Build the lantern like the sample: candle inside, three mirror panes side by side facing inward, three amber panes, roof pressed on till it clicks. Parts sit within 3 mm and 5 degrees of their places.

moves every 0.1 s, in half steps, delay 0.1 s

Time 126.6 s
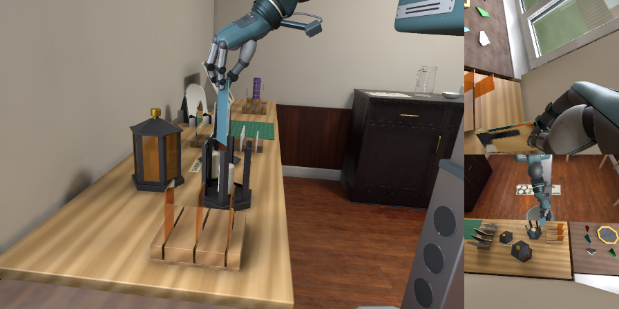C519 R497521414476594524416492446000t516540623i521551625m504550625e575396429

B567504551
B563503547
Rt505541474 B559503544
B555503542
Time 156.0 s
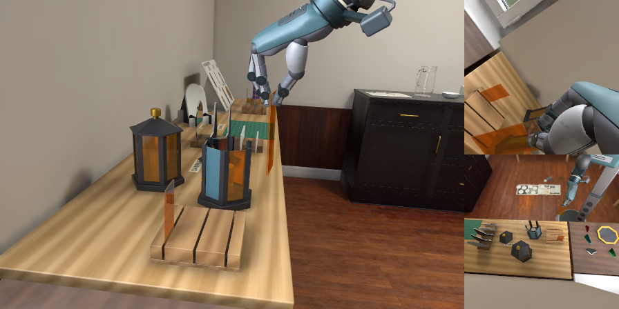C519 R517521377502594535403493525000t516540623i521551626m505551625e569390337

B513500511
B519500518
B524501524
B529501530
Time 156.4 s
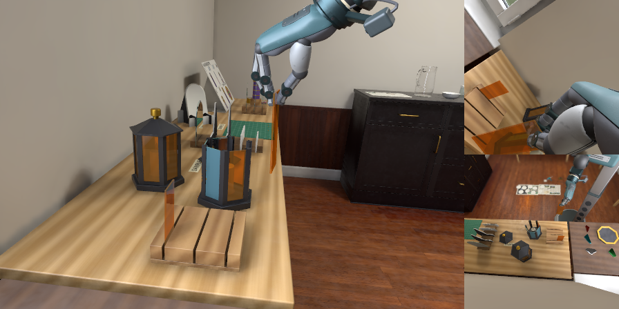C519 R519521379501594535403493524000t516540623i521551626m505551625e571390340

B534502533
B539502536
B544503539
R500498500 B548503541
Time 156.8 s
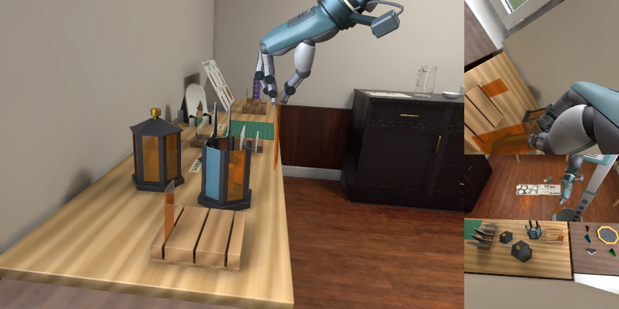C519 R521521383499594535402493516000t516540623i521551626m505551625e576390348

B552503543
B556504545
B560504548
B564504548
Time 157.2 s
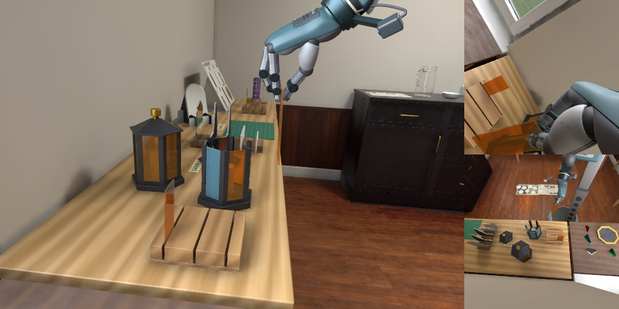C519 R522521389495594535400493504000t516540623i521551626m505551625e581390361

B566504548
B569505550
B571505550
B574505551
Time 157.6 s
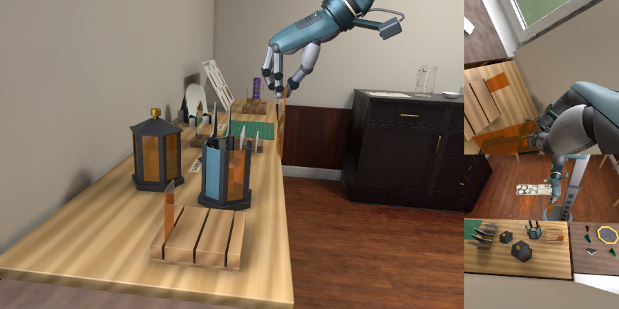C519 R524521398489594533401493489000t516540623i521551626m505551625e587390378

R501500501 B574505551
Ri496467479 B575505552
B576505552
B576505553
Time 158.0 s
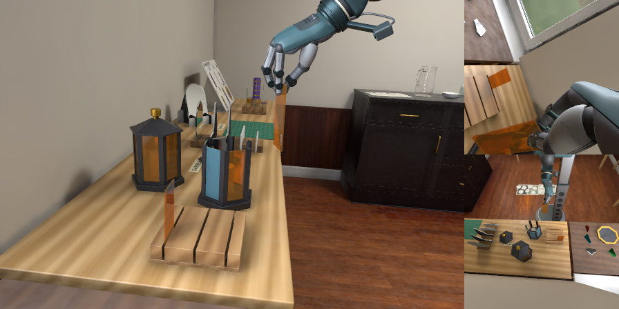C519 R525521408484594531404493474000t516540623i521551626m505551625e589390399

B576505553
B577505553
B576505553
B574504552
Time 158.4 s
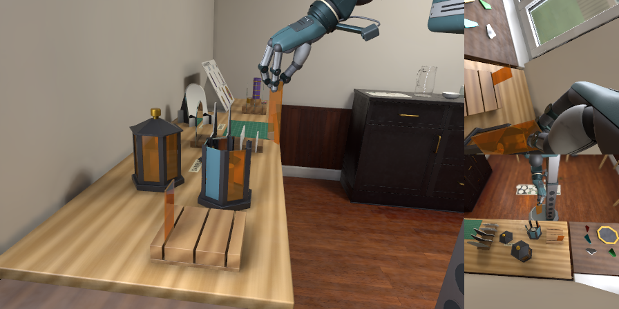C519 R524521419479594528410493458000t516540623i521551626m505552625e589390421

B572504550
B571504548
B568504547
B565503544
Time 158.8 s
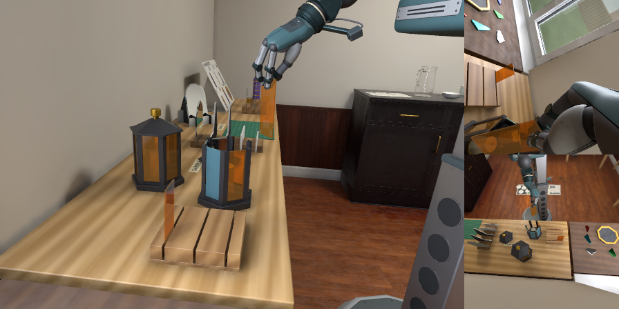C519 R521521429475594524417493444000t516540623i521551626m505552625e585390442

B562503541
B559502539
B555502536
R500500500 B551502534
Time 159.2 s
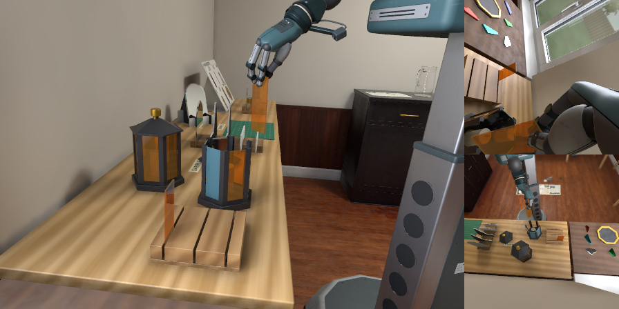C519 R517521438472594521426493433000t516540623i521551626m505552625e579390459

B547501531
B542501527
B538501525
B533501522
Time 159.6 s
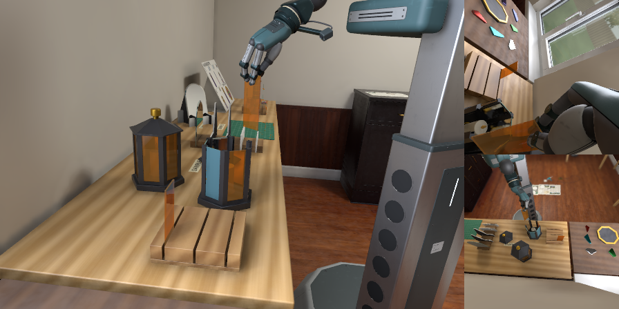C519 R513521444470594518433493426000t516540623i521551626m505552625e572390471

R500500500 B528500517
B522500513
B517500511
B512500509
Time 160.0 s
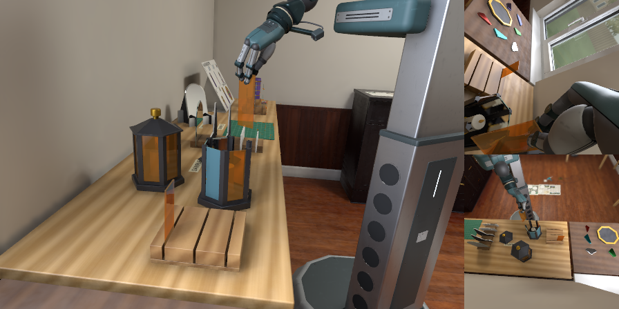C519 R510521448469594516438493422000t516540623i521551626m505552625e568390478

B507500505
hold
hold
hold
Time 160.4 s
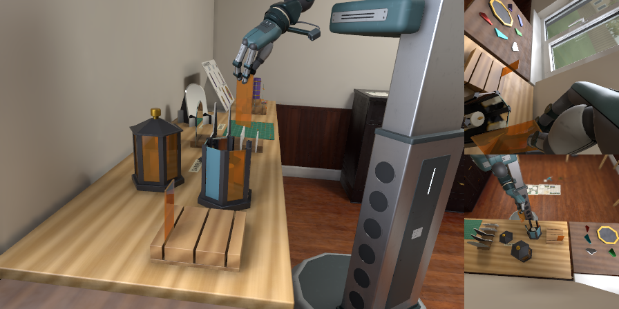C519 R509521449469594516439493421000t516540623i521551626m505552625e567390481

R502508484500494506500 B500500500
R500518472498490510500
R500524472498490510500
R503526480499492507500
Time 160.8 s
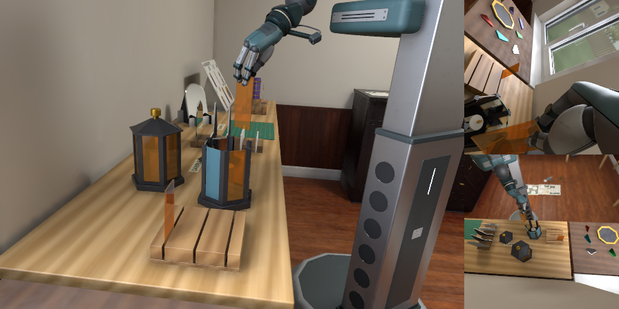C519 R509523446465593514442490419000t516540623i521551626m505552625e566392479

R503520489
R501514496
R504508499
R506504497500498500500
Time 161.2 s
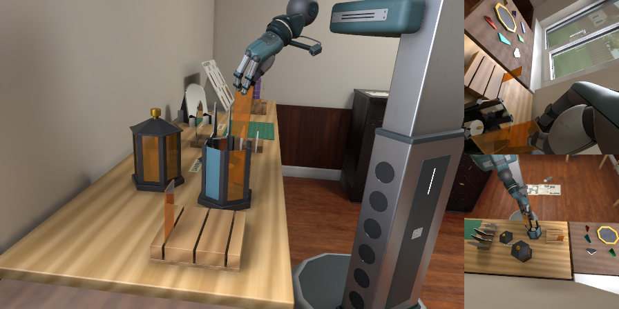C519 R509528444461591513445488418000t516540623i521551626m505552625e563397476

R507502496
R506502497
R504504499
R500506500
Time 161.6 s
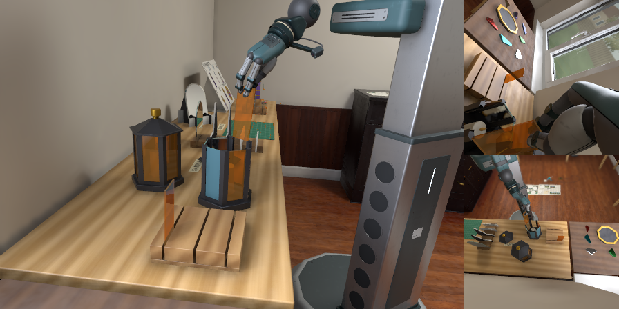C519 R510528443461591512446488417000t516540623i521551626m505551625e563397475

R497510503499502499500
R494510506499504499500
R496506504
R499502501
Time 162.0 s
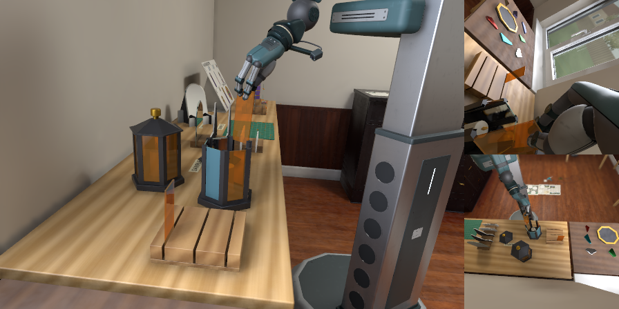C519 R510530443462592512444488418000t516540623i521551626m505552625e562399475

hold
hold
R499522501499502499500
R497544503497504497500t508541475
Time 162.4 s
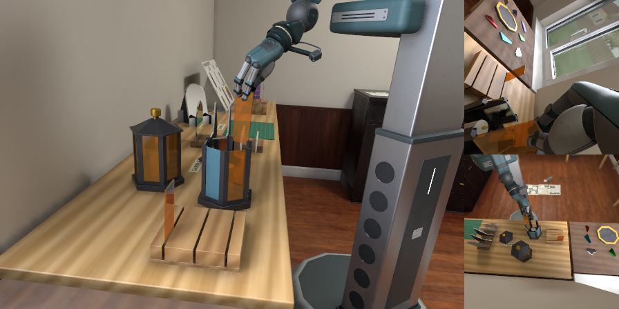C519 R509531443462592512444488418000t516540623i521551626m505552625e562399475

R496560504496506496500
R496566504496506496500
R497574503
R499578501
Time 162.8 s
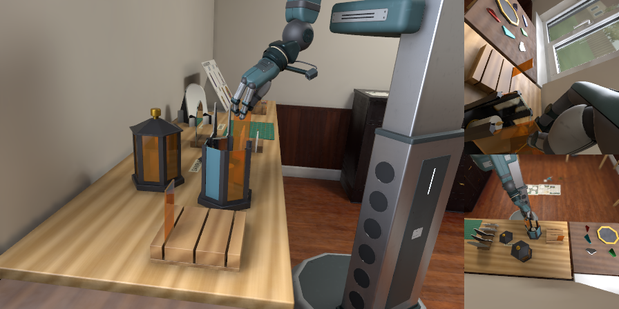C519 R509544444465593512440488421000t516540623i522550626m505552625e557409472

R500570503
R500558503
R501542501
R501530501
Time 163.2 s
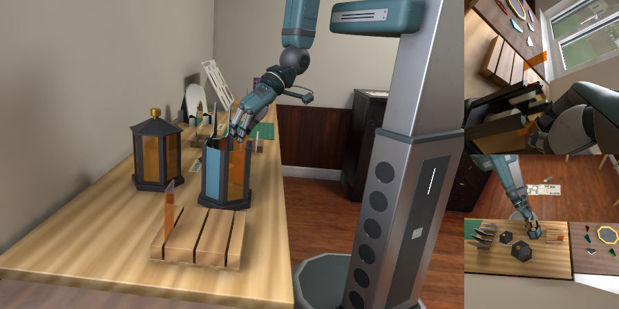C519 R508558444465593512440488421000t516540623i522550626m505552625e552423470

R501514501
R501504501
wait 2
Rt504523490i497482491m500491496
R500498500t501500500i500499500m500499500
Rt500498500i500502500m500502500
